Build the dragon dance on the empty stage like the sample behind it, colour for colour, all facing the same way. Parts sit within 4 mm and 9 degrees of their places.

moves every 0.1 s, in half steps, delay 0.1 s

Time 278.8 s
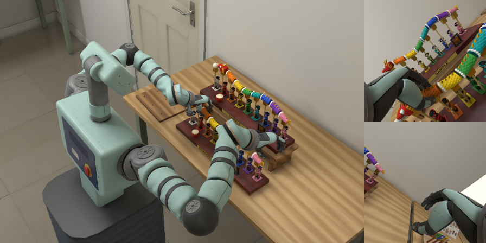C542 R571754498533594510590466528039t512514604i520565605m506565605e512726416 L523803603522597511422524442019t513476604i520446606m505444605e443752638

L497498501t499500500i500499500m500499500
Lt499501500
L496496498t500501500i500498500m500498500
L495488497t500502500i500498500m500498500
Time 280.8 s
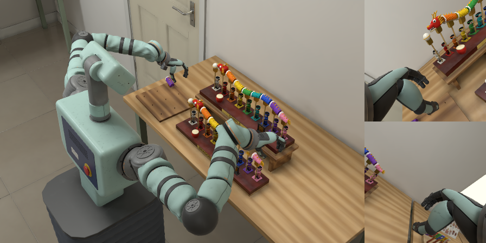C542 R571754498533594510590466528039t512514604i520565605m506565605e512725416 L493802665515598489419506442043t513489604i520433605m505433605e395745647

L461552612492502503500
L465554605492502503500
L466554597494504504500
L470550579494504504500
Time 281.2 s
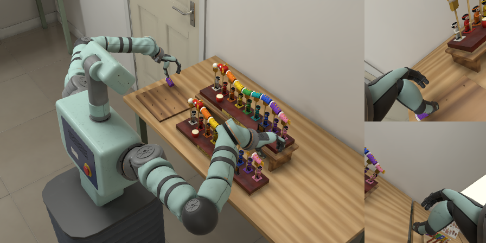C542 R571754499533594510590466528039t512514604i520565605m506565605e512725416 L484814690513598482418500443043t513489604i520433605m505433605e399755648

L475544559495502502500
L486530535497502503500
L492518516
L498506504
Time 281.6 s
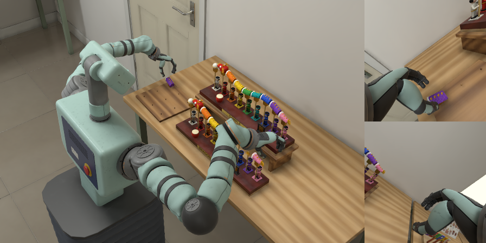C542 R571754499533594510590466528039t512514604i520565605m506565605e512725416 L479823702511597477417496445043t513489604i520433605m505433605e408764647

hold
hold
hold
hold
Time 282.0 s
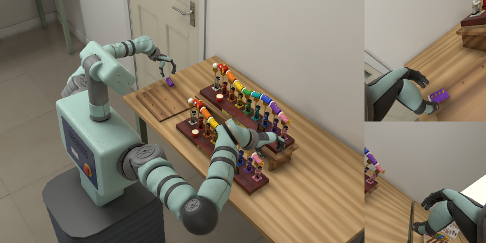C542 R571754498533594510590466528039t512514604i520565605m506565605e512725416 L479823702510597478417496445043t513489604i520433605m505433605e408764647

hold
L500498496
L501496494
hold
hold
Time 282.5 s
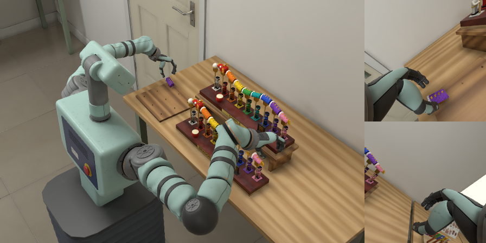C542 R571754498533594510590466528039t512514604i520565605m506565605e512725416 L480823701510597478417496445043t513489604i520433605m505433605e408764647

L502520492t500497500i500501500m500502500
L504542486t500492500i500507500m500507500
L503542488t500487500i500512500m500512500
L502532490t500490500i500511500
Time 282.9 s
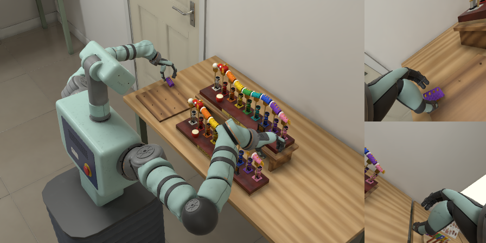C542 R571754498533594510590466528039t512514604i520565605m506565605e512725416 L480831700510597478417496445030t513482604i520439605m505439605e409768646

L501516494t500497499i500501500m500501499
Lt500501500i500501500m500502500
Lt500499500
Lt500495499i500504499m500504499
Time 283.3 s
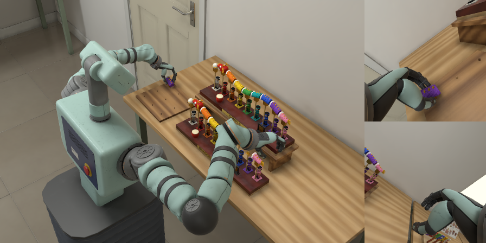C542 R571754498533594510590466528039t512514604i520565605m506565605e512725416 L481833699510597478417496445023t513478604i520443605m506443605e409769645

Lt501491498i499505499m500505498
Lt501491498m500505498
Lt501491498
L499494497i500504499
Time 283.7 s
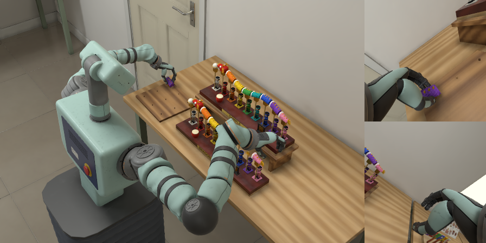C542 R571754499533594510590466528039t512514604i520565605m506565605e512725416 L481833699510597478417496445019t513476604i520444605m506445605e409769645

L499480497m499505499
L501464494
L509450471498500499500
L521442446
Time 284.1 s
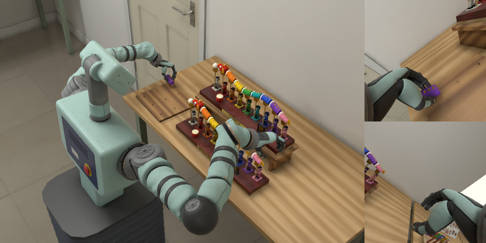C542 R571754499533594510590466528039t512514604i520565605m506565605e512725416 L482827696511597478417496445019t513476604i520445605m505445605e405764646

L537436420498498499500e473440510
L552432403496498498500e488436508
L560434393
L566436391
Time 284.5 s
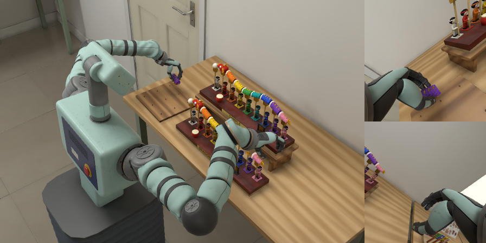C542 R571754498533594510590466528039t512514604i520565605m506565605e512726416 L493813677512597477417496444019t513476604i520445605m505445605e402751648

L568440391498498499500
L568442391
L566442390496500498500
L565444389
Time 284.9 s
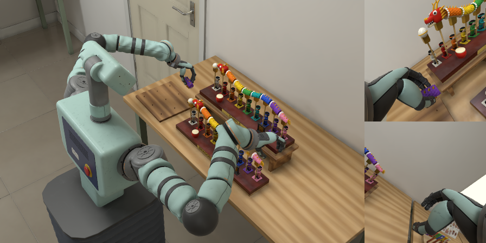C542 R571754498533594510590466528039t512514604i520565605m506565605e512726416 L508801653512596476418496443019t513476604i520445605m505445605e410745648

L565446387
L565446387498498499500
L564446386e582466476
L561448383t500491497i499505499m500505498
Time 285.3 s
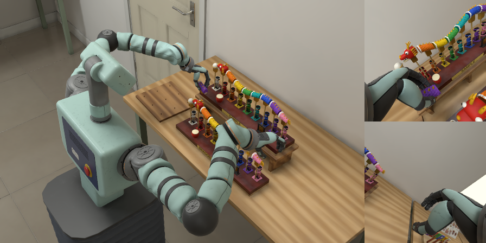C542 R571754498533594510590466528039t512514604i520565605m506565605e512726416 L524789628513596475418496442019t513476604i520445605m505445605e427739644

L559450382
L558452384
L556454383501500498500
L555456382
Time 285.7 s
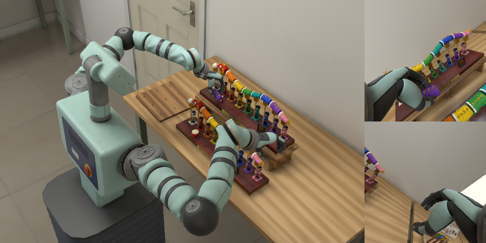C542 R571754498533594510590466528039t512514604i520565605m506565605e512726416 L537779601513596476418496442019t512477604i520445605m505445605e446732634

L555460380500498500500
L556466378
L554484378
L553506381503500499500
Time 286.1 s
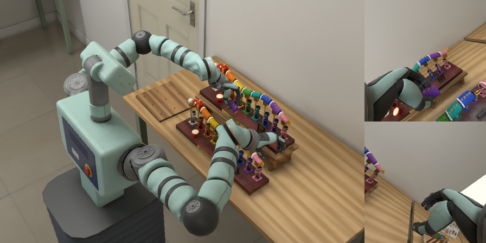C542 R571754498533594510590466528039t512514604i520565605m506565605e512726416 L551773574512596476419496442019t512477604i520445605m505445605e465727614

L549542395
L541572411501498498500
L529586438500498500500
L516586466
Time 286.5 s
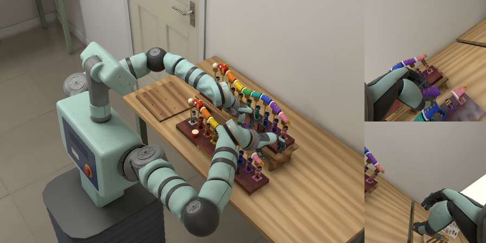C542 R571754498533594510590466528039t512514604i520565605m506565605e512726416 L561787554511597478420496441019t512477604i520445605m505445605e477735595

L507568485501500498500
L500542496
L496518498e504510491
Le500496496
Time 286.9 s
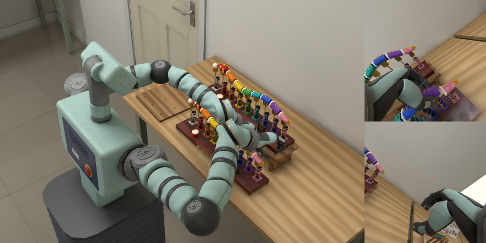C542 R571754498533594510590466528039t512514604i520565605m506565605e512726416 L562798551512597478420496441019t512477604i520445605m505445605e478742592

hold
L497496501
hold
hold
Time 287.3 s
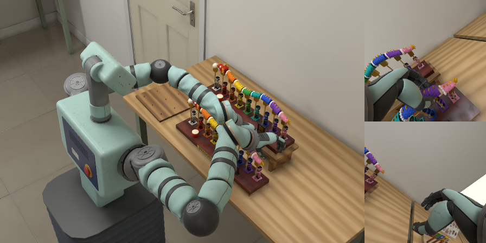C542 R571754498533594510590466528039t512514604i520565605m506565605e512726416 L562798551512597478420497441019t512477604i520445605m505445605e478741591

hold
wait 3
L494496504
hold
hold
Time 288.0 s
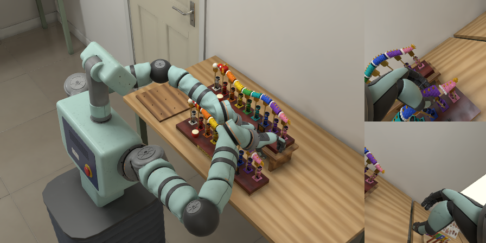C542 R571754498533594510590466528039t512514604i520565605m506565605e512726416 L562798552512597478420497441019t512477604i520445605m505445605e478741592

hold
L497498501498498499500
L498502504495498497500
L498504508494498495500
L499506506494498495500
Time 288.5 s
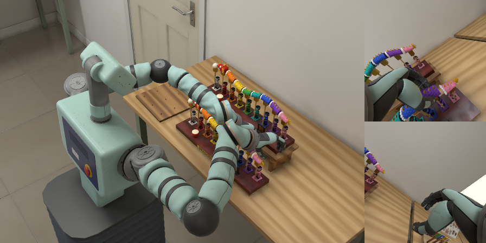C542 R571754498533594510590466528039t512514604i520565605m506565605e512726416 L562799552513596477420496440019t512477604i520445605m505445605e478741593

L499506502
L497506501
L496506500
L496506498
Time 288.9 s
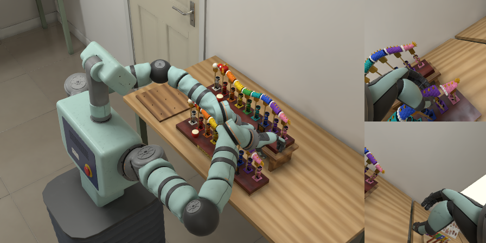C542 R571754498533594510590466528039t512514604i520565605m506565605e512726416 L562801553515595474421496439019t512477604i520445605m505445605e478743594

L496508500
L497496501
hold
hold
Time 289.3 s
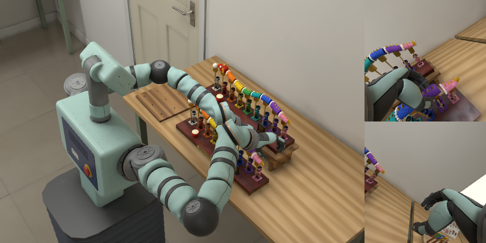C542 R571754498533594510590466528039t512514604i520565605m506565605e512726416 L562801553515595474421496439019t512477603i520445605m505445605e478743594

hold
hold
hold
L496496500
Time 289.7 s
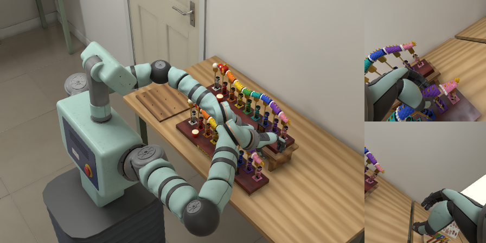C542 R571754498533594510590466528039t512514604i520565605m506565605e512726416 L562801553515595474420496439019t512477603i520445605m505445605e478743594

hold
hold
L496494500
L496490500502500501500
L497490497507500503500
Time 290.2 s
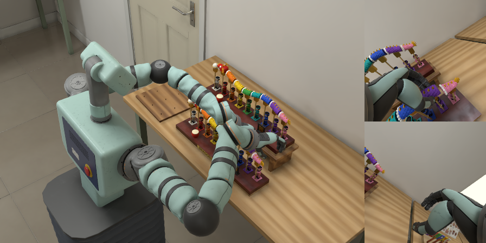C542 R571754498533594510590466528039t512514604i520565605m506565605e512726416 L562800553515596475421496439019t512477603i520445605m505445605e478743594

L498492495512498508500
L499494497510498507500
L499496497504500502500
hold
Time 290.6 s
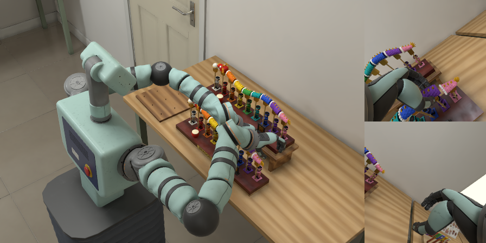C542 R571754498533594510590466528039t512514604i520565605m506565605e512726416 L563800552511598481421497439019t512477603i520445605m505445605e479742590

hold
hold
hold
hold
hold
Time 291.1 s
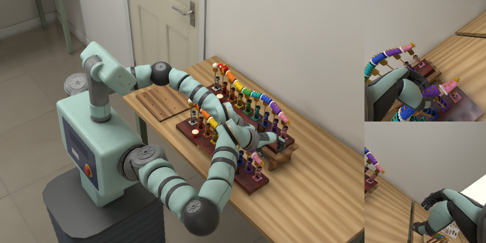C542 R571754498533594510590466528039t512514604i520565605m506565605e512726416 L563800552511597481421497439019t512477603i520445605m505445605e479742590

hold
hold
L495492502
L496490500
L497492501503502499500
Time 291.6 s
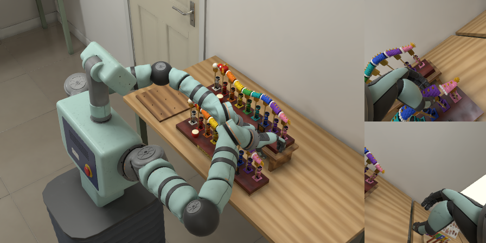C542 R571754498533594510590466528039t512514604i520565605m506565605e512726416 L562799552511597481421497439019t512477603i520445605m505445605e479742590

L497496501503504499500
hold
L496498500500502500500
hold
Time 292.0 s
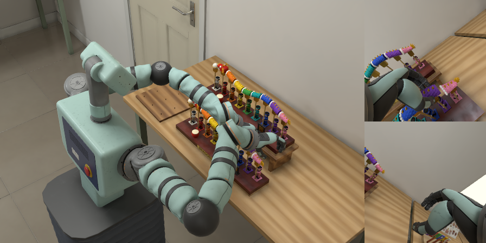C542 R571754498533594510590466528039t512514604i520565605m506565605e512726416 L563799552511598482420498440019t512477603i520445605m505445605e479742590

L497496501
hold
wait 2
Lt500491499i499505499
hold
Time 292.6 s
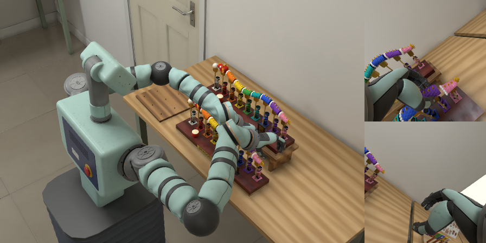C542 R571754498533594510590466528039t512514604i520565605m506565605e512726416 L563799552511598482420498441019t512477604i520445605m505445605e479742590

hold
hold
hold
L497498501498500504500
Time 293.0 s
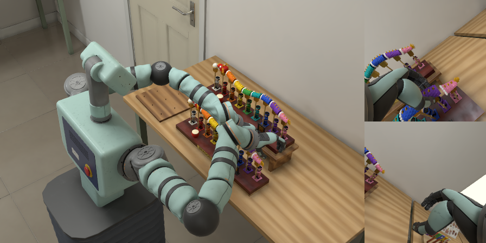C542 R571754498533594510590466528039t512514604i520565605m506565605e512726416 L563799552511598482420498441019t512477605i519445605m505445605e479742590

L497502501497498505500
L497504501498498504500
L496504498
L496504500
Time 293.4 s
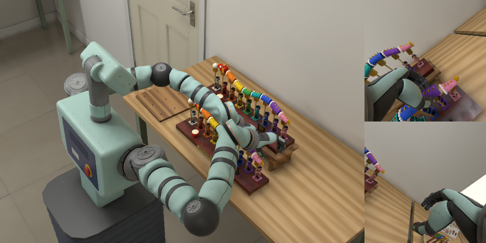C542 R571754498533594510590466528039t512514604i520565605m506565605e512726416 L563801552508598480420494440019t512477605i519445605m505445605e479743589

L497504501
L497504501
L496506500
L496504500
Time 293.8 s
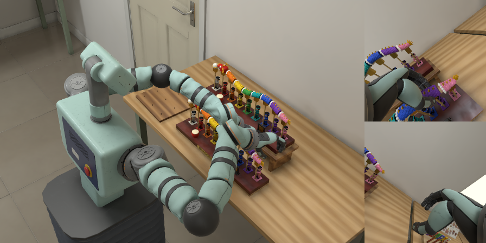C542 R571754498533594510590466528039t512514604i520565605m506565605e512726416 L563803552508598480420494440019t512477605i519445605m505445605e479744589

L497500501
hold
hold
L496498500t501493498i500503499m500503499
L496500500t500498500i500501500m500501500
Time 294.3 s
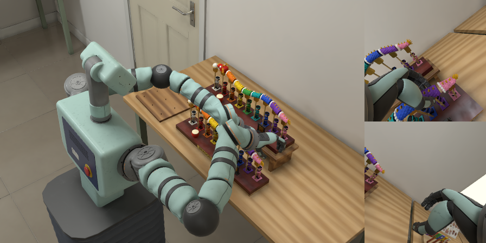C542 R571754498533594510590466528039t512514604i520565605m506565605e512726416 L563803552508598480420494440019t512477605i519445605m505445605e479745589

Lt500501500i500499500m500499500
L497496501t500501500i500499500m500498500
L497488503t500502500i500498500m500498500
L493474506t500502500i500497500m500497500
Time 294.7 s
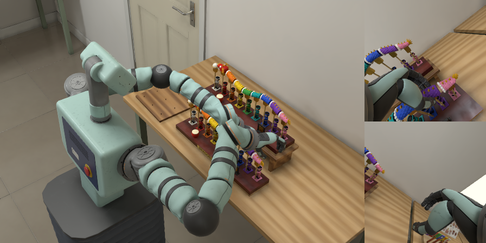C542 R571754498533594510590466528039t512514604i520565605m506565605e512726416 L563803552508598480420494440023t512479605i520444605m505443605e479744589

L490456507t500506500i500494500m500494500
L488440508t501508500i500492500m500492500
L481414507t501506500
L474390503e484434517
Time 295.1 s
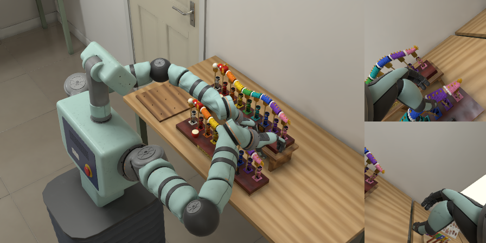C542 R571754498533594510590466528039t512514604i520565605m506565605e512726416 L560789554508598480420495440037t512486605i520436605m505436605e477736593

Re498496499 L471388502e482430509
L473400501
L478430501
L484460501
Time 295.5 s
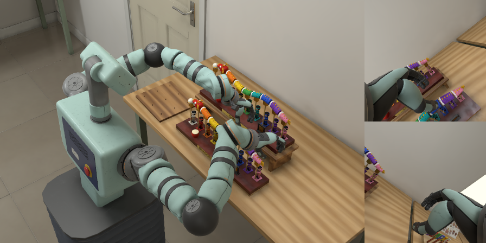C542 R571754498533594510590466528039t512514604i520565605m506565605e512725416 L555769554508598480420495440039t513487605i520435605m505435605e473723595

L491482500
L496494500
hold
hold
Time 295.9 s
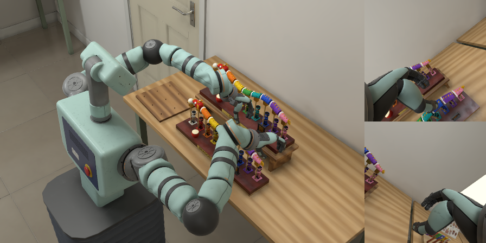C542 R571754498533594510590466528039t512514604i520565605m506565605e512725416 L555767554508598480420494440039t513487605i520435605m505435605e473722596

hold
hold
hold
hold
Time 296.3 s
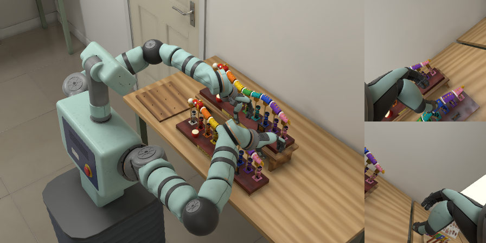C542 R571754498533594510590466528039t512514604i520565605m506565605e512725416 L554767554508598480420494440039t513487605i520435605m505435605e473722596

hold
hold
hold
hold
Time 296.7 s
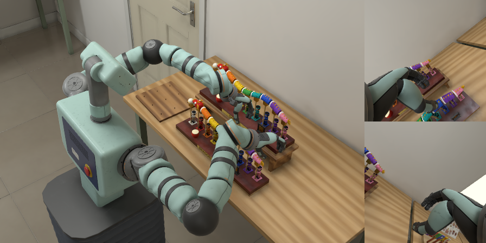C542 R571754498533594510590466528039t512514604i520565605m506565605e512725416 L555767554508598480420494440039t513487605i520435605m505435605e473722596

done
